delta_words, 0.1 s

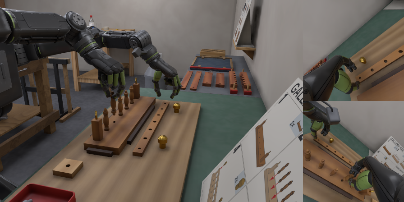R -119 250 715, 0 100 0, 97 0 -26, 9, tips 16 34 124, 23 59 125, 6 57 125, -10 41 60, -22 40 55. L 57 314 902, 0 100 0, -97 0 26, 36, tips 15 -21 124, 24 -72 125, 7 -73 125, -10 -40 66, -21 -39 60. Base. Camera 1243, 0 36 93, 100 0 0

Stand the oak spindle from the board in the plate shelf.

R down 1 near 2 tipaway 0 close 9t500505499i499497499m500497499r500500500l500500500 L right 0 open 1t500500500i500500500m500500500r500500500l500500500 B500500500
